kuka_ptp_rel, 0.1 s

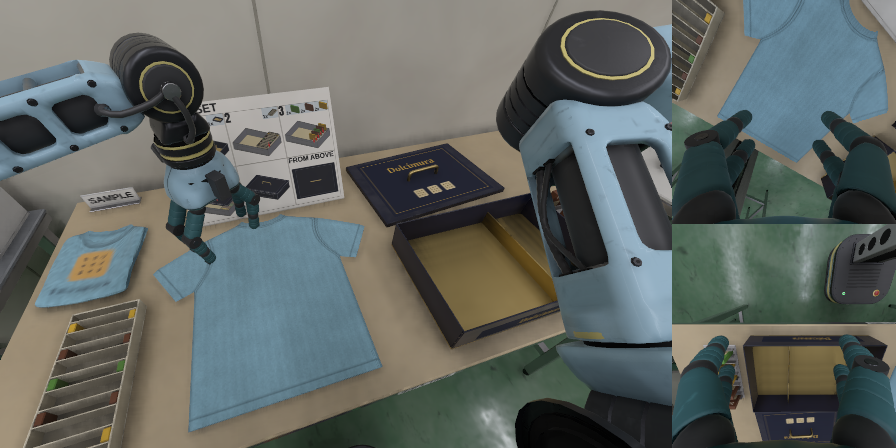R joints 113 7 77 110 65 91 -31, 183 -574 249, 0 0 -100, 0 100 0, 112, tips 19 -66 131, 19 66 131, -19 66 131, -19 -66 131. L joints 107 25 -90 92 -74 96 14, 460 52 233, 0 0 -100, 59 -81 0, 72, tips 19 47 133, 19 -42 133, -19 -42 133, -19 42 133. Torso joints 653. Base. Head -17 46. Camera 130 -25 553, 66 -21 -72, -30 -95 0

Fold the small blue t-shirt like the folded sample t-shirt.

L: PTP_REL {A1 -0.23, A2 1.14, A3 -0.53, A4 -0.15, A5 -0.43, A6 -0.21, A7 2.20}
L: GRIP(74.1)
L: SET_thumb({thumb_x 0.0, thumb_y 13.4, thumb_z -0.7})
L: SET_index({index_x 0.0, index_y -21.2, index_z -0.6})
L: SET_middle({middle_x 0.0, middle_y -21.2, middle_z -0.6})
L: SET_ring({ring_x 0.0, ring_y 21.2, ring_z -0.6})
